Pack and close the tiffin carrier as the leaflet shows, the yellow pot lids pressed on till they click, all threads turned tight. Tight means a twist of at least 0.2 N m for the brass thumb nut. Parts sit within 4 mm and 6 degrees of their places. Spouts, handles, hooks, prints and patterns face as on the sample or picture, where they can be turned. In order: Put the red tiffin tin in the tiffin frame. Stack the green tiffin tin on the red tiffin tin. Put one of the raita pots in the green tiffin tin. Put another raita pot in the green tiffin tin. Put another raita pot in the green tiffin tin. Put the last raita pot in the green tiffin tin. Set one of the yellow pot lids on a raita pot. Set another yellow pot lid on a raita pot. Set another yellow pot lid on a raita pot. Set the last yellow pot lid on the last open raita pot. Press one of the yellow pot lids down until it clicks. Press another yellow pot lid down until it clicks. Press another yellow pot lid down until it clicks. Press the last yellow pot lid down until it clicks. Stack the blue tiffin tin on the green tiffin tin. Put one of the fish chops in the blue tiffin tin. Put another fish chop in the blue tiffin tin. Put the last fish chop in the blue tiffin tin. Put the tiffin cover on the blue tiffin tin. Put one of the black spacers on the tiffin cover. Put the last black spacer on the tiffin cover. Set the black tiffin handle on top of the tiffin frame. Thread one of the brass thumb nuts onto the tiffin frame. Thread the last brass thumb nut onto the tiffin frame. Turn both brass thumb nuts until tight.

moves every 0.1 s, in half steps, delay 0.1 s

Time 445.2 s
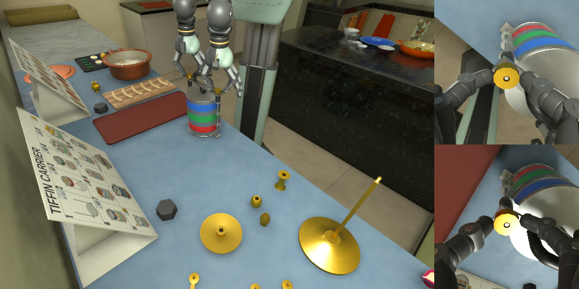C542 R478589462500600500598500480027t500477644i523580644m500522646r477582644e433491515 L505588432500600501402500521027t500523644i523421645m500479646r477422645e570480451

R503498501500494500500t500499501i500513493r500512492 L504500503500492500500i500488493r500488493
R503498501500456500500t500499501i500517490r500514490 L503500501500454500500i500483490r500483491
R503498501498414501500t500499501r500513491 L503498501498416501500t500500501i500482488r500484490
R503498501498396501500i500511492r500511492e510482497 L504498503498398501500i500487491m500499500r500486490
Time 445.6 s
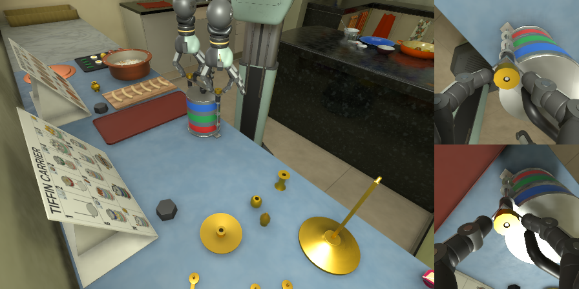C542 R478588462500600500600500503029t500476644i523593637m500523646r477592637e434490514 L505588432500600501400500497030t500525644i523409638m500477646r477409638e571481450

R504496503500392500500i500507494 L504498503500392500500i500492493r500494495
R504496503500392500500t500499500r500505496 L503498501500394500500i500495496r500496496
R501498502500392500500r500503498 L501498502499394498500i500498498
R501498502500392500500e512480496 L502500504499394498500i500496497r500497498
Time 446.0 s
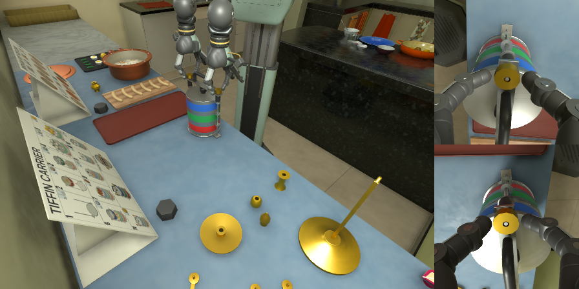C542 R478588462500600500559500581030t500475645i523601630m500523646r477602630e435486515 L505588432500600500440500420031t500525645i523400631m500476646r477405635e574489446

R501498502500400500500i500501499 L502500504500400500500
R503498501498436501500 L504498503500438500500i500498498r500495496
Rr500501499 L504498503500480500500r500495496
Rr500502498 Lr500496496
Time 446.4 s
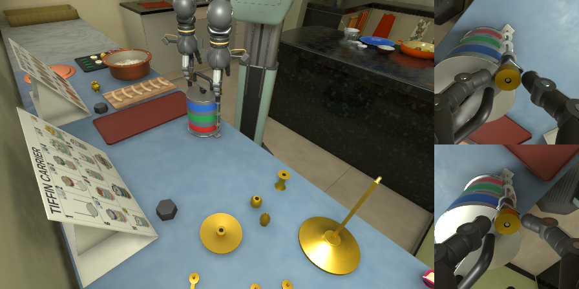C542 R478588462500600500514500599030t500475645i523602629m500523646r477601631e437483515 L505588432500600500484500401031t500525645i523397629m500476646r477401633e575493444

L501498502r500497497
L501498502500500500500r500497497
hold
hold
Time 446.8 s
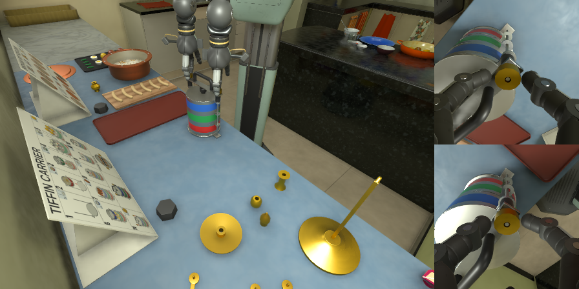C542 R478588462500600500514500599030t500475645i523602629m500523646r477601631e436483515 L505588432500600500484500401031t500525645i523397629m500476646r477400631e575493444

R501500502
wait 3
R504498503t500503500m500498500r500502498 Lt500496500m500503500r500498498
Rt500505500m500496500 L504500500t500495500m500505500
R504498503 Lt500495500
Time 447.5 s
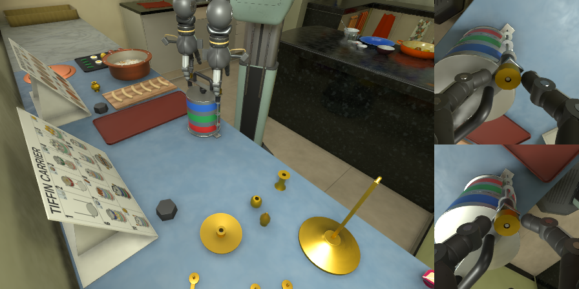C542 R477589462500600500514500599029t500475645i523602629m500522646r477601631e436483515 L505588432500600500484500401029t500524645i523397629m500477646r477400631e574493445

R504498503t500505500m500496500 Lt500499500m500505500
Rt500499500m500500501 L504498503500502500500m500501500
R504498503500506500500t500513495i500498502m500480492r500501499 L504498503500504500500t500485495i500503502m500520492r500498498
R504498503500540500500t500527487i500495504m500462478r500498502 L504498503500522500500t500471486i500506505m500539477r500501501
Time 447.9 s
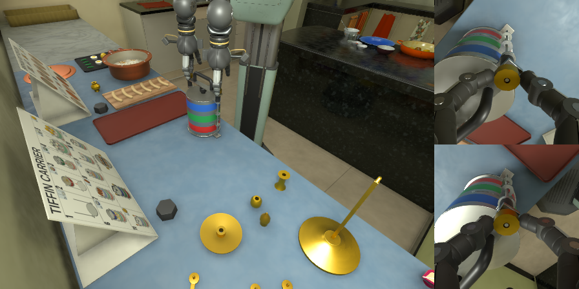C542 R478589462500600500515500599024t500478645i523602629m500520647r477600631e436483515 L505589432500600500483500401024t500522645i523398629m500481647r477401632e575493444

R503498501500568500500t500537478i500494505m500451463r500495504 L503498501500538500500t500462477i500506505m500549463r500504503
R503498501500552500500t500536479i500494505m500453465r500493505 L504498503500528500500t500464478i500506505m500548464r500506505
R504496503500520500500i500494505m500452465r500493505 Li500506505m500549464r500507505
R504496503i500493505r500493505 Lt500465479i500507505r500507505
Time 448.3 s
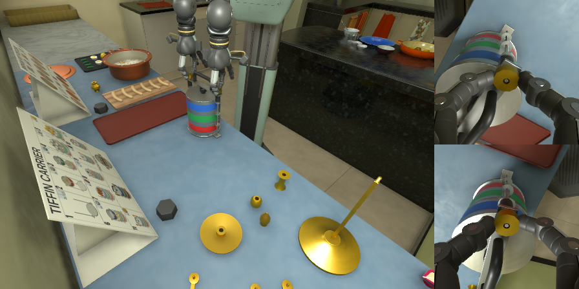C542 R478589462500600500547500588019t500481644i523596634m500518645r477594636e435486515 L505589431500600500465500406019t500519644i523404635m500482646r477405636e574492445

Ri500493505r500493504 Li500507504
Ri500493504r500493504 L502496504i500507504r500505503
Ri500493504r500494503 Li500507504
Ri500493504r500493503 Li500507504r500504502
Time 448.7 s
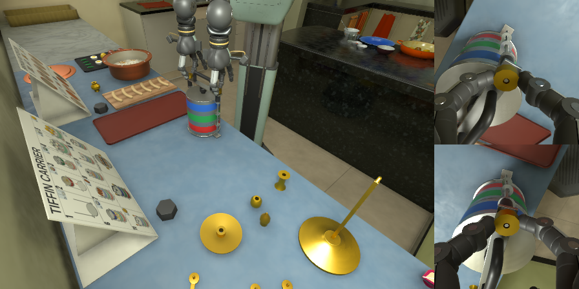C542 R478589462500600500547500588019t500481644i523588640m500517645r477586641e435486515 L505589431500600500466500406019t500519644i523412640m500482646r477412640e574492445

R504494503i500493504r500493503 Li500507504r500504502
Ri500493504r500494503 Li500506503r500504502
Li500505502r500504502
hold
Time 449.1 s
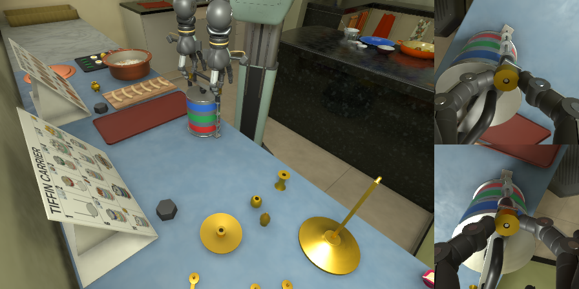C542 R478589462500600500547500588019t500481644i523580644m500517645r477579645e435486515 L505589431500600500466500406019t500519644i523421644m500482646r477417643e574492445

Lr500504502
R504494503500514500500e504496495 L505496504498512501500
R504494503500534500500 L505496504499532503500
R504496503498536501500 L505496504501536502500
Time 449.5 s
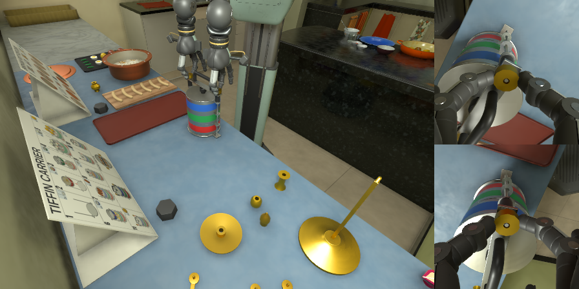C542 R478589462500600500554499584019t500481644i523579645m500518645r477578645e435485515 L504589431500600500459500409019t500519644i523422645m500482646r477420645e574492445

L505496504500520500500
hold
R503494501500502500500
hold
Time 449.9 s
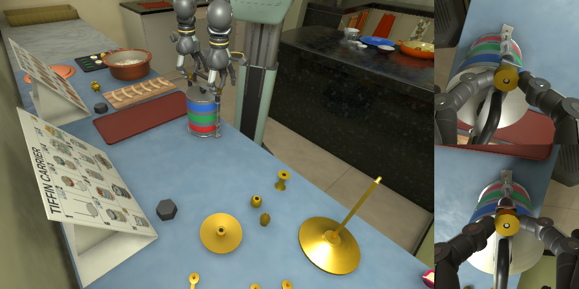C542 R478589462500600500563500578019t500481644i523579645m500518645r477578645e435486515 L504589431500600500448500414019t500519644i523422645m500482646r477421645e574491445

hold
R503494501499524503500 L504496503500522500500e492492506
R503494501499540503500 L504496503500540500500
R503494501500530500500 L505496504498530501500
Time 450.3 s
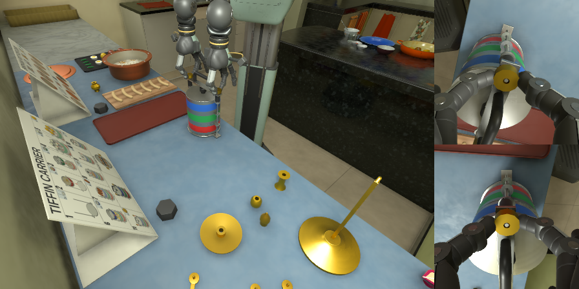C542 R478589462499600500571500570019t500481644i523579645m500518645r477578645e435486514 L504589431500600500440500420019t500519644i523422645m500482646r477421645e574490446

hold
L506496503500504500500
R503496501498504501500
hold
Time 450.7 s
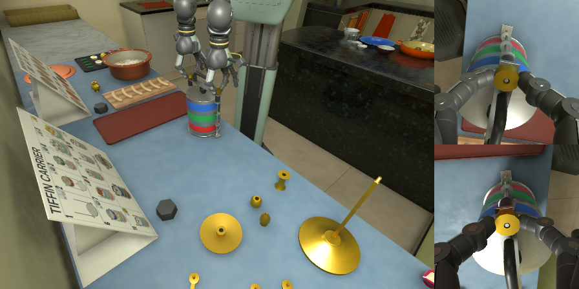C542 R478589462500600501577500564019t500481644i523579645m500518645r477578645e435487515 L504589431500600500433500426019t500519644i523422645m500482646r477421645e574489446

hold
L505496504500522500500
L505496504500540500500
L505496504500532500500
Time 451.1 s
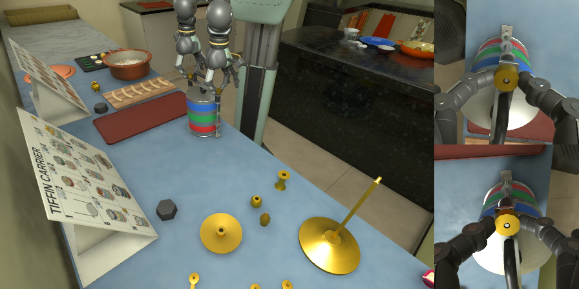C542 R478589463500600500577500564019t500481644i523579645m500518645r477578645e435487515 L504589431500600500426500433019t500519644i523422645m500482646r477421645e573488446

hold
hold
L506496503500524500500
L506496503500542500500
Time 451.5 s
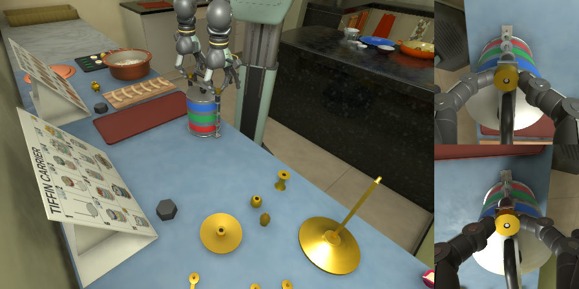C542 R478589463500600500577500564019t500481644i523579645m500518645r477578645e435487515 L504589431500600500419500441019t500519644i523422645m500482646r477421645e573487447

L506496503500532500500
hold
hold
Rt500527487m500460476 Lt500472486m500541475r500501500
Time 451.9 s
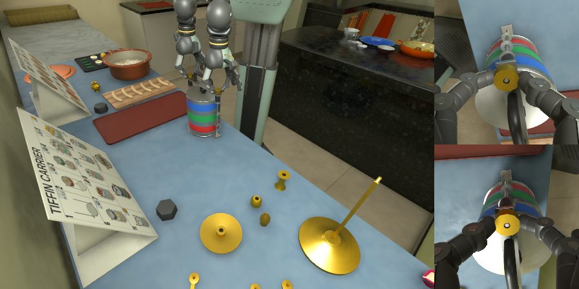C542 R478589462500600500577500564019t500481644i523579645m500518645r477578645e435487515 L504589431500600500410500456019t500519644i523422645m500482646r477421645e572486448

Rt500510497m500484495 Lt500490496m500516494
Rt500499500m500500501 Lt500501500m500500501r500499500
Lr500499500
Rm500500499 Lm500499500
Rt500499500 Lt500499499m500499499
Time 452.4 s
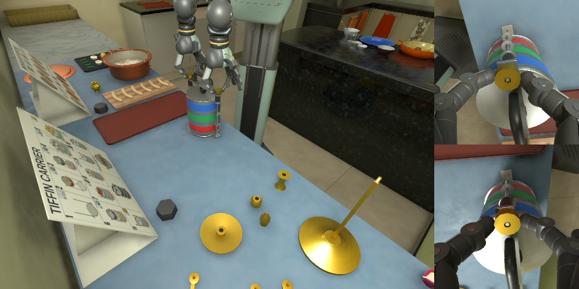C542 R478588462500600500577500564024t500479644i523579645m500521647r477578645e435487515 L505589432500600500410500457024t500522645i523422645m500481647r477420645e573486448

R503498501t500497500m500501499 Lt500501499m500497499
Rt500494500i500508496m500504499r500508496 Lt500504499i500492496m500494499r500493496
Rt500494500i500514492m500505499r500514492 Lt500506500i500486492m500494500r500487493
Ri500514492m500504500r500514492 Li500486492r500483489
R502496504t500498501i500513492r500513491 L503496501t500503501i500487492m500498501r500485489
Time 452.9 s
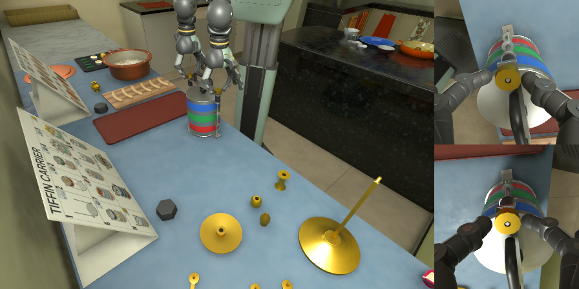C542 R478588462500600500578500563031t500475644i523585642m500524646r477584642e435487514 L505589432500600500410500457031t500525644i523417642m500476646r477415642e573486448

R501484502i500511492r500511492 L501484502i500490493r500491493
R503466501m500500501r500509493 L501468502i500492494r500491493
R504442503 L504442503i500493495r500493494
R504424503i500504496r500504497e508458516 L504424503t500499500i500495496
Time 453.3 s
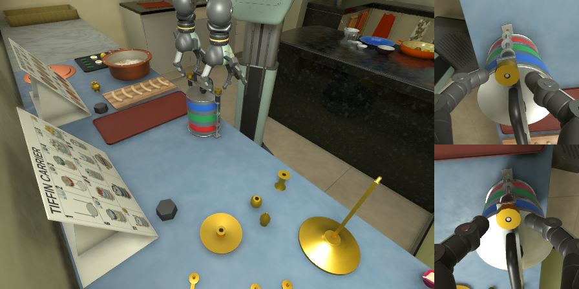C542 R478585462500600500578500563036t500473645i523598633m500526646r477598633e435485516 L505585431500600500410500457036t500528645i523403633m500474647r477402634e573484448

R504422503r500503498e513450516 L504422503i500497497r500496497
R504432503e519446515 L502432504
R503452501i500504496e516460509 L503452501i500497497
R502472499i500504496e511480503 L502472499i500496496r500499499
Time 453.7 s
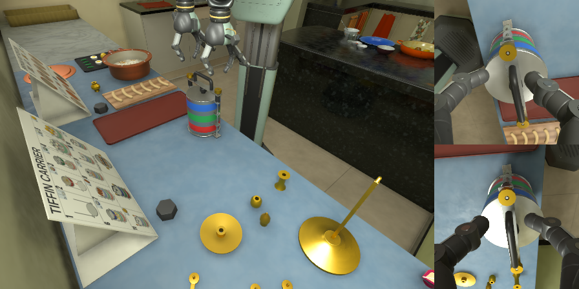C542 R478568463500600500577501563035t500473645i523599632m500526647r477603629e437473521 L505568432500600500410500457036t500528645i523401633m500474647r477398630e575474452

R502488499 L502488499i500496496
Li500496496
Li500496496
Li500496496
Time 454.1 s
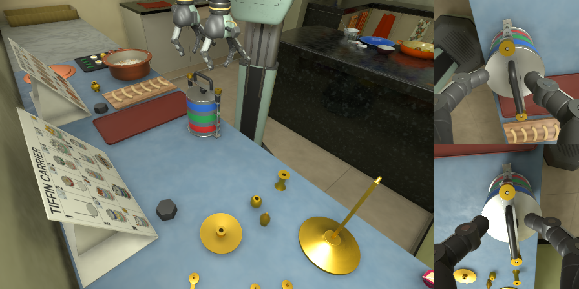C542 R478566462500600500578500563035t500473645i523599632m500526647r477603629e438472521 L505566431500600500410500457036t500528645i523401633m500474647r477397629e575473452

hold
hold
hold
R502500499 L504500500i500496496
